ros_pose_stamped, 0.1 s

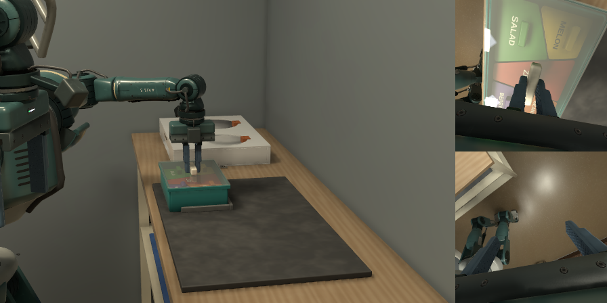R 288 -445 333, 0 0 -100, 0 -100 0, 110. L 308 502 92, 0 0 -100, 94 33 0, 16. Base. Camera 643 -1170 603, -14 95 -26, 99 15 0
right_pose: {position: {x: 0.2884, y: -0.4449, z: 0.3334}, orientation: {x: -1.000, y: 0.000, z: -0.001, w: 0.001}}
right_gripper: {position: 0.1100}
left_pose: {position: {x: 0.3077, y: 0.5019, z: 0.0920}, orientation: {x: 0.577, y: 0.817, z: 0.002, w: 0.000}}
left_gripper: {position: 0.0158}
base: {forward: 0.0000, left: 0.0000, turn_left: 0.000}

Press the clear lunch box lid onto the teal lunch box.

right_pose: {position: {x: 0.2906, y: -0.4423, z: 0.3345}, orientation: {x: -1.000, y: 0.000, z: 0.000, w: 0.000}}
left_pose: {position: {x: 0.3068, y: 0.5018, z: 0.0669}, orientation: {x: 0.577, y: 0.817, z: -0.001, w: 0.000}}
left_gripper: {position: 0.0000}
base: {forward: -0.0001, left: 0.0001, turn_left: 0.000}
